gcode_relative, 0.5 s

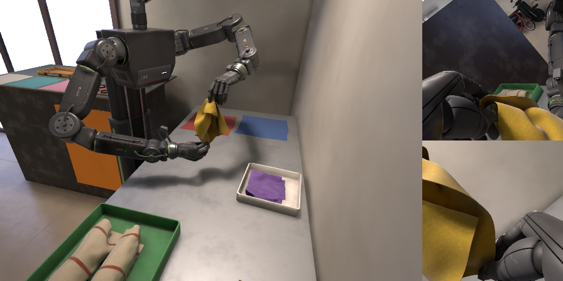R 493 -98 943, 21 98 -7, 98 -20 9, 0, tips 12 33 106, 17 43 106, 6 42 106, -11 39 103, -23 40 92. L 516 -75 1112, -6 -37 -93, 16 91 -38, 0, tips 18 -56 95, 18 -65 106, 4 -35 103, -11 -38 102, -23 -40 91. Base. Camera 960 -733 1383, -51 72 -48, 81 59 3

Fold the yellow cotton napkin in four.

T1 G91 G1 X0.1 Y0.3 Z0.0
T2 G91 G1 X0.0 Y0.3 Z0.0
M100 (base) -4.3 3.1 -3.8
